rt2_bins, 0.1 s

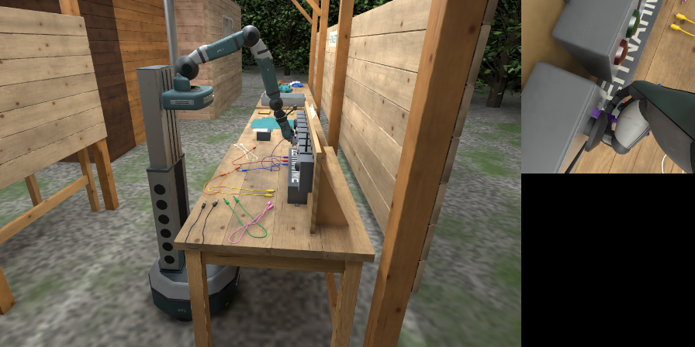R 594 187 1006, 45 65 -61, -1 -68 -73, 1, tips 16 35 106, 21 58 108, 6 45 62. Base. Camera 552 -1512 1509, -8 92 -39, 100 9 1

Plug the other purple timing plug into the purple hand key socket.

0 128 128 128 128 128 128 255 127 124 130 128 132 130 128 128 128 128 128 128
